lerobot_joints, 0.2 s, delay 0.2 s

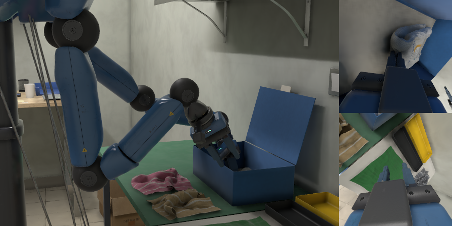R joints 15 -2 139 9 -103 -76, 467 -284 1009, 58 1 -82, 75 -41 52, 38. L joints -3 44 35 38 -78 -5, 665 49 831, 2 -60 -80, 0 -80 60, 6. Torso joints 682. Base. Camera -44 -1296 1334, 32 93 -18, 95 -32 0
{"right_j1.pos": 15.1, "right_j2.pos": -1.7, "right_j3.pos": 139.2, "right_j4.pos": 9.2, "right_j5.pos": -103.2, "right_j6.pos": -76.0, "right_grip.pos": 40, "left_j1.pos": -3.2, "left_j2.pos": 43.6, "left_j3.pos": 35.0, "left_j4.pos": 37.7, "left_j5.pos": -77.6, "left_j6.pos": -4.7, "left_grip.pos": 7, "t1.pos": 682.4, "forward.pos": 0.0, "left.pos": 0.0, "turn_left.pos": 0.0}

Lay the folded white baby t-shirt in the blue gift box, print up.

{"right_j1.pos": 15.1, "right_j2.pos": -1.7, "right_j3.pos": 139.3, "right_j4.pos": 9.2, "right_j5.pos": -103.2, "right_j6.pos": -76.0, "right_grip.pos": 40, "left_j1.pos": -2.9, "left_j2.pos": 43.3, "left_j3.pos": 35.6, "left_j4.pos": 37.7, "left_j5.pos": -78.0, "left_j6.pos": -4.8, "left_grip.pos": 15, "t1.pos": 682.3, "forward.pos": 0.0, "left.pos": 0.0, "turn_left.pos": 0.0}
